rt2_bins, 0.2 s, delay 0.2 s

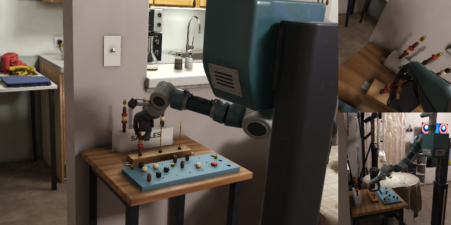R 607 10 88, 5 0 -100, 100 2 5, 8, tips 18 30 107, 18 62 108, 6 44 64, -10 42 58, -21 41 52. Base. Camera -636 640 574, 83 -49 -26, -50 -86 5

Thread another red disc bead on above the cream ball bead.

0 128 128 128 128 128 128 242 128 128 128 127 130 128 128 128 128 128 128 128 128 128 128 128 128 128
